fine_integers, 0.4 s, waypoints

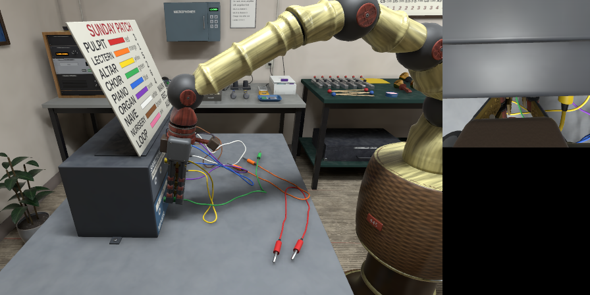R 825 -84 65, 15 -5 -99, -31 -95 1, 12. Base. Camera 894 553 494, -27 -87 -42, -95 30 -1
82523,-8406,6539,30630,-4862,2453,1234,0,0,0

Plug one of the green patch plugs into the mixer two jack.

82864,-8541,6464,30605,-4859,2620,2734,-11,3,0
